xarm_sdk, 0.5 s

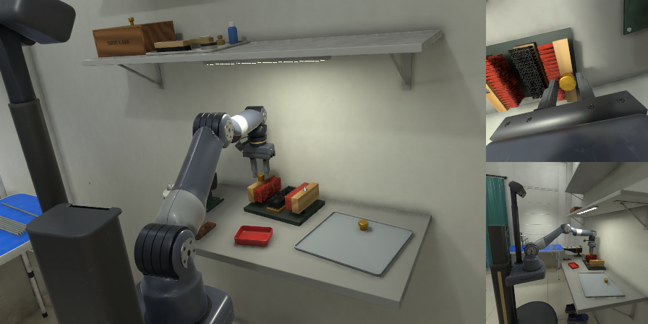R 711 3 116, 0 0 -100, 20 98 0, 38. Base. Camera -600 -501 697, 86 37 -35, 36 -93 -11
arm.set_servo_cartesian([710.5, 3.0, 115.6, 180.0, -0.2, 168.4])
arm.set_gripper_position(294)
base.move(0.0, 0.0, 0.0)

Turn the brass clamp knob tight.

arm.set_servo_cartesian([710.3, 3.2, 116.0, 180.0, -0.2, 127.2])
arm.set_gripper_position(0)
base.move(-0.1, 0.0, 0.0)
